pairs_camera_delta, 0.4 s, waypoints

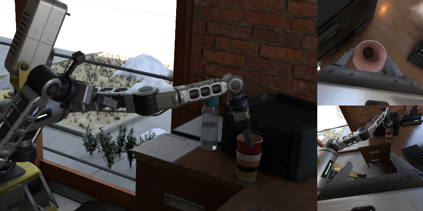R -169 -14 1384, 43 19 88, 87 17 -47, 110. L 312 118 1804, 32 91 24, -15 31 -94, 84. Camera 817, 3 -95 -31

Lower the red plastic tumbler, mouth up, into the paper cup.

R: position x=+0 y=+0 z=+0 | L: position x=+0 y=+13 z=+4 grip=-1
